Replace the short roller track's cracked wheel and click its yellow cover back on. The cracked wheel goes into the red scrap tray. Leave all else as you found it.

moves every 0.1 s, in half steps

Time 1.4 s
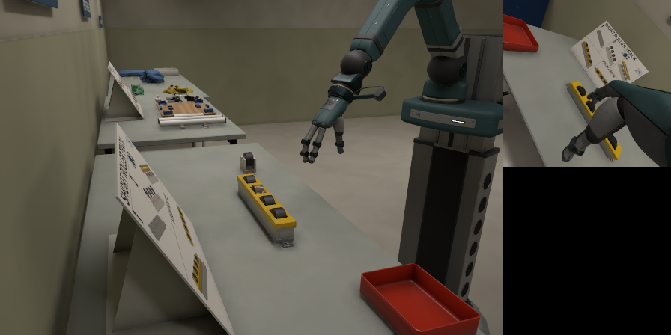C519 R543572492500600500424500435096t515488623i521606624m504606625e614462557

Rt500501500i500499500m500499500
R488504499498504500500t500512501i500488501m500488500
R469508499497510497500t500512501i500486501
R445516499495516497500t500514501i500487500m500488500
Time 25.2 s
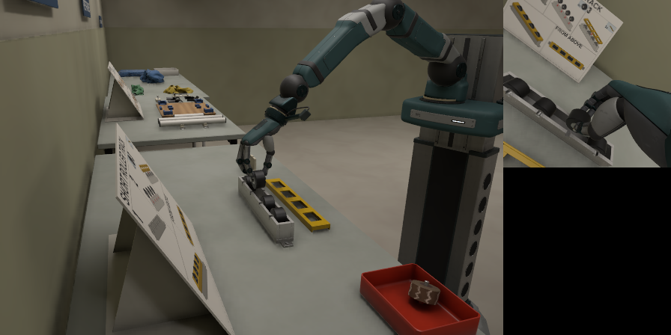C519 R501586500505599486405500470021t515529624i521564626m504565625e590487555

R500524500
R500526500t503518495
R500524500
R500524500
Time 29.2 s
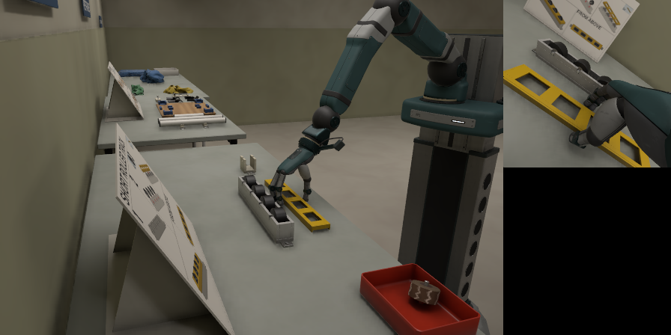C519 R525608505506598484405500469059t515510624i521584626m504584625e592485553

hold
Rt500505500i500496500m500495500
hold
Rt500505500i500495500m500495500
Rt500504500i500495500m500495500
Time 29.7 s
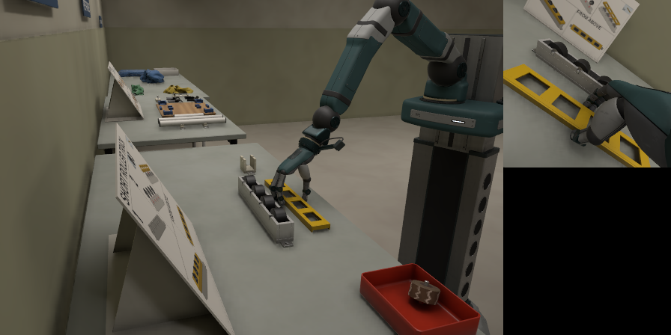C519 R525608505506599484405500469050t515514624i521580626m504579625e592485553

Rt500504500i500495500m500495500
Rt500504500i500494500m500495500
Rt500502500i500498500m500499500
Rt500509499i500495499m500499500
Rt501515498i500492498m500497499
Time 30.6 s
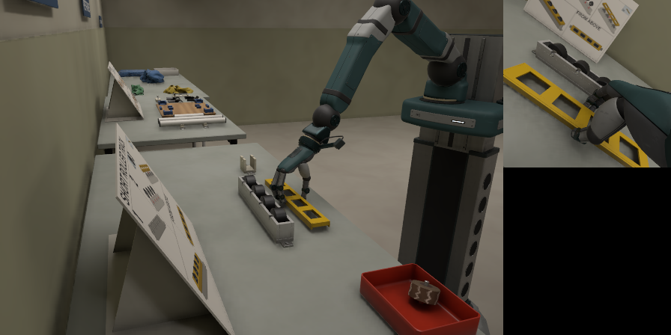C519 R525606505506599484405500469044t515517624i521576625m504576625e593484553

R500438500
R497422497
R480416487
R463424475
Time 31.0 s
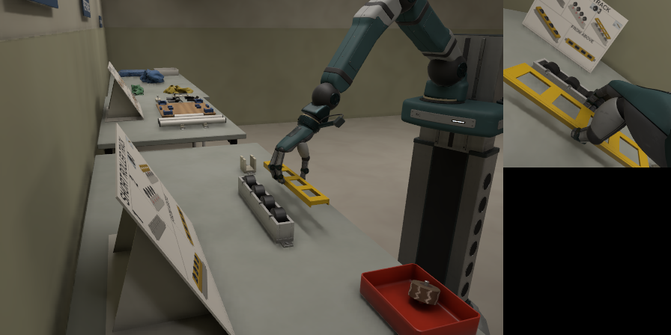C519 R522590503505598484405500469044t515517624i521576625m504576625e598476556

R440450459
R426478450498502500500
R426502450
R434512458498502500500
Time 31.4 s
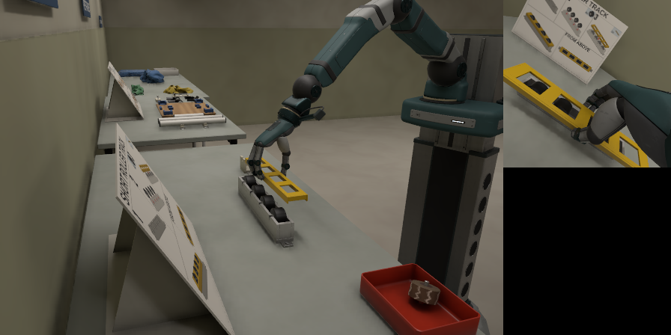C519 R508586494506598483405501469044t515517624i521576625m504576625e594483553

R455522473
R477528486498502501500
R493522496
hold
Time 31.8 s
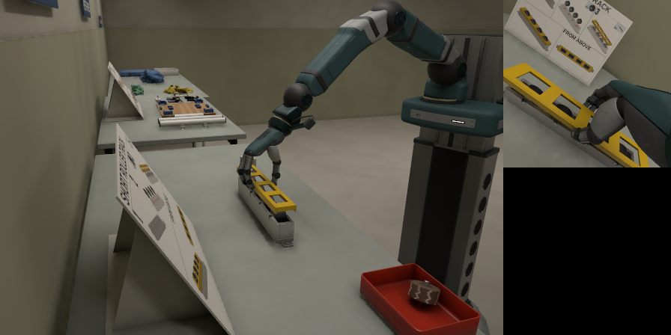C519 R504591491506598482405500470044t515517624i521576625m504576625e590491551

hold
hold
R500508500
R499516498501498502500
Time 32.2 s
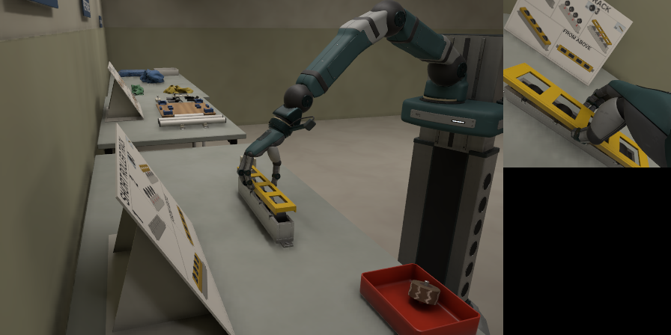C519 R504592491506598482405500470044t515517624i521576625m504576625e590491551

R499520498
R500520500
R500520500
R500520500
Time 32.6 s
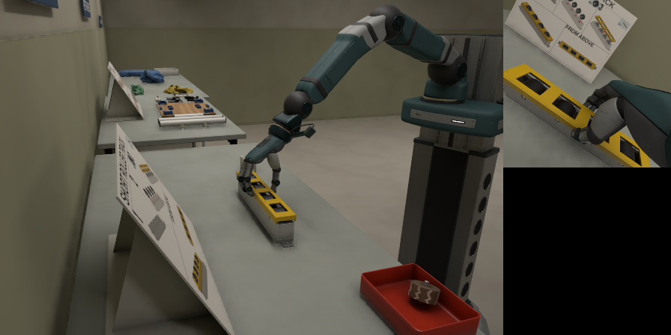C519 R503596491505598482405499469044t515517624i521576625m504576625e589494550

R500520500500500500500
R502520500
R500512500
hold
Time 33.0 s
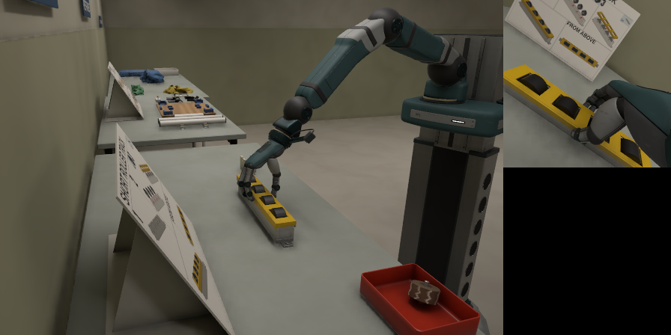C519 R504599491505598482405500469044t516517624i521575625m504576625e588496550

hold
hold
R500510500t501528493i500482496m500491497
R500520500t503541486i500473492m501486495
R500528500t503544484i499472491m501485495
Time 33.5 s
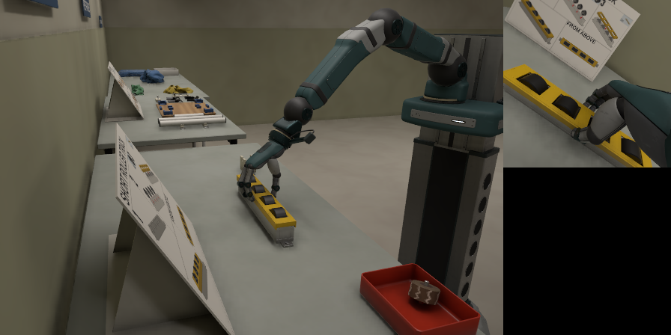C519 R503599491505598482405499469042t516517624i522575625m504575624e588497550

R500534500
R500536500t504543484i499472491m500486496
hold
hold
R500522500t503541486i499474493m500488497
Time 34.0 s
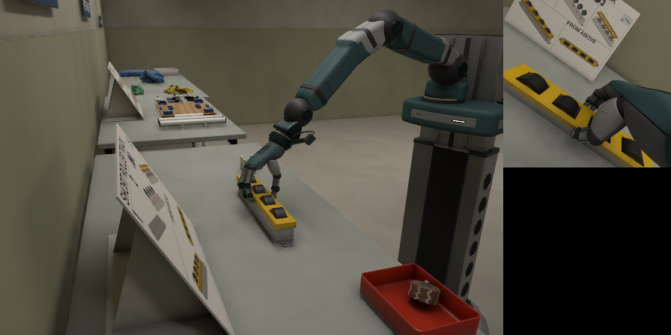C519 R503600490504598482405499469042t516517624i521574625m504574624e587498549

R500512500t503539488i499476494
R500502500t503537489i499477494m500489498
R500494502t503536489
R500492502t502535490i499477494
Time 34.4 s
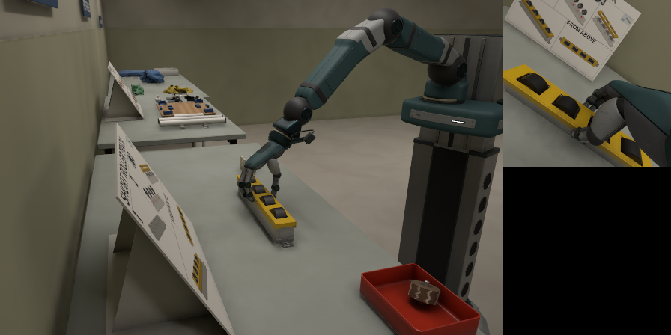C519 R503599491505598483405500469043t516517624i521574625m504575625e588496550

Ri499478494
R500494500t502534490
hold
Rt502526494i500483496m500492498
Rt501509499i500494499m500497499
Rt500499500i500501500m500501500
Rt500497500i500503500m500503500
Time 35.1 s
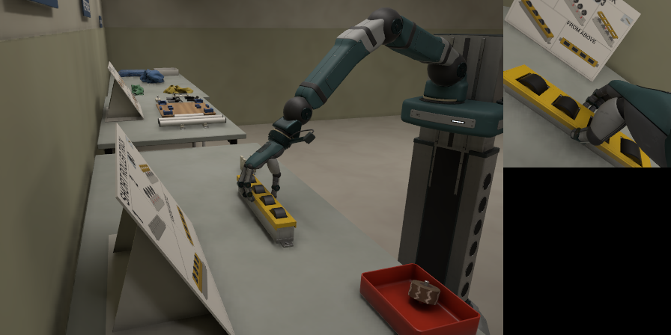C519 R503599490505598482405500469045t516515624i521575625m504576625e588496550

Rt500496500i500505500m500505500
Rt500493500i500509500m500509500
Rt500495500i500506500m500505500
Rt500498500
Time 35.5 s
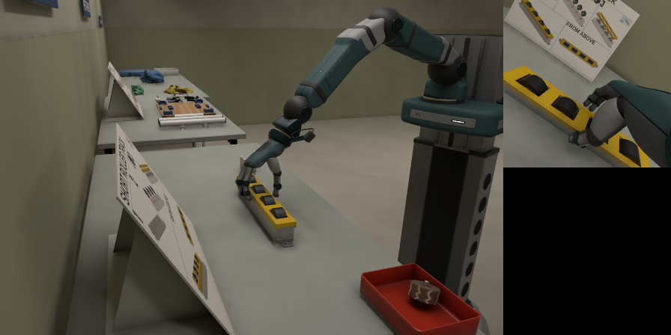C519 R503598491505598482405499469060t516509624i521583625m504583625e588496550

R500498500t500501500
R500482500
R502464500
R507442504498498508500
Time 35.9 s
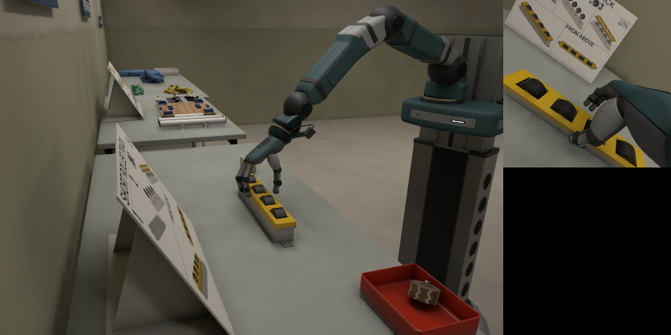C519 R503595491505598482405499469059t516510624i521584625m504583625e589493550

R512430509496494516500
R520436513494492523500
R527452517494492527500
R529464515493490531500
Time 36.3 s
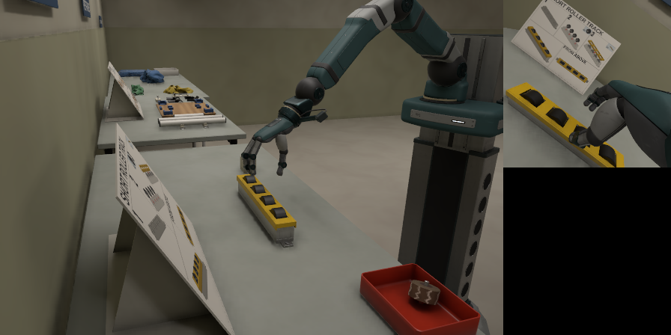C519 R507582493491597478408483465059t516510624i521584625m504583625e595481554

R529468515492490533500
R529472517492492533500
R529472517495492532500
R529472517494492534500
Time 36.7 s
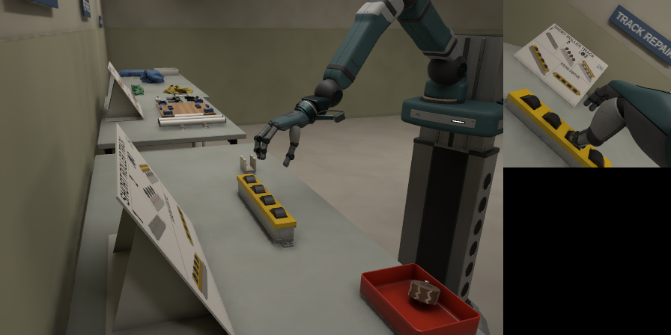C519 R512575496469591472417460460059t516510624i521584625m504583625e600473557

R529474515494494534500
R527476515495494532500
R523478514496496528500
R518482510497498522500
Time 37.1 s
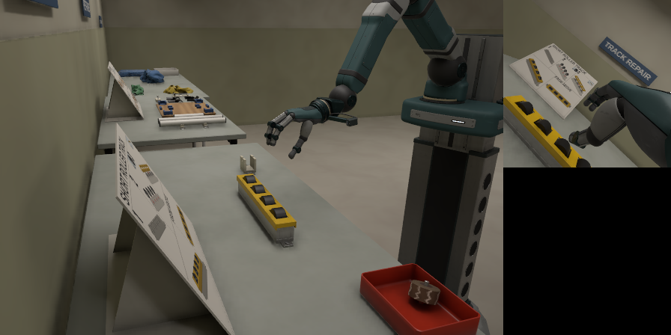C519 R517569500451581467431441459059t516510624i521584625m504583625e602470558

R513488507496498516500
hold
R502500500500500502500
hold
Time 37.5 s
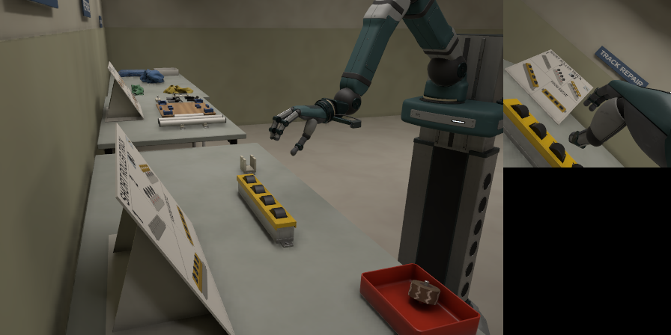C519 R518567500445576465435435460059t516510624i521584625m504583625e602470558

hold
hold
hold
hold
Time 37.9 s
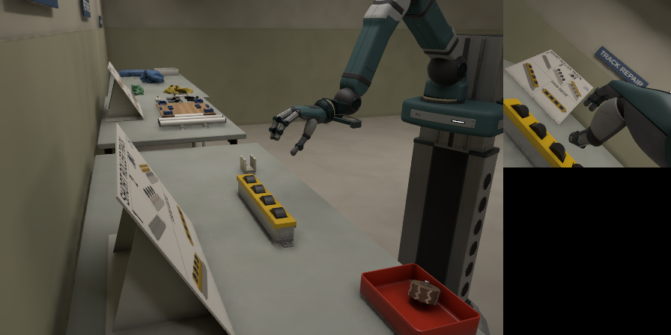C519 R518567500446576465435435459059t516510624i521584625m504583625e602470558

hold
hold
hold
hold
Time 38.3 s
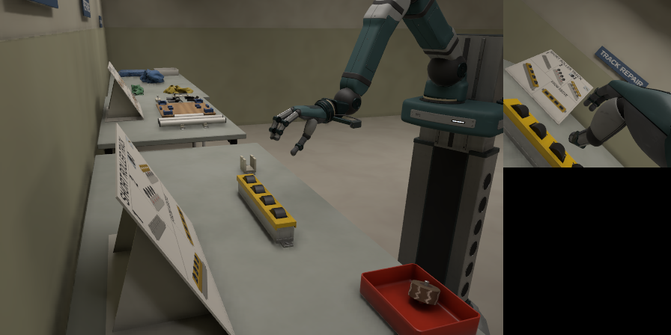C519 R518567500446576465435435459059t516510624i521584625m504583625e602470558

done
